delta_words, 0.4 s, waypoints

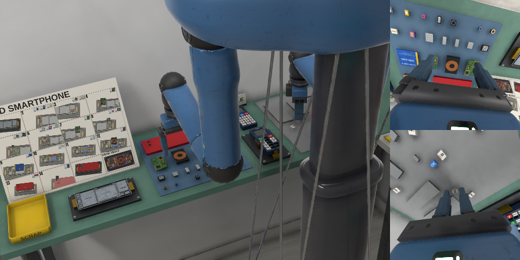R 275 971 1446, 0 100 0, -17 0 -99, 23. L -129 923 1245, 0 100 0, -94 0 -34, 94. Base. Camera 1006, -5 57 82, 100 9 0

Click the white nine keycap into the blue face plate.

R down 16 cw 2 L right 0 B500500500
